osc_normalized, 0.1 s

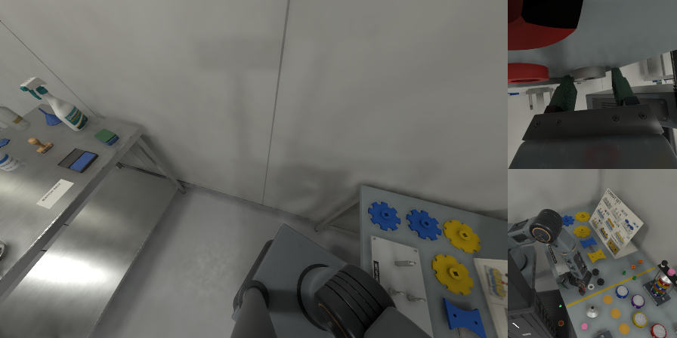R -21 -262 874, 42 57 -70, -81 59 -1, 58. Base. Camera -3 204 1600, 43 28 -86, 55 -84 0

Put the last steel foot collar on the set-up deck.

[0.000, 0.000, 0.000, 0.000, 0.000, 0.000, 0.36, 0.000, 0.000, 0.000]
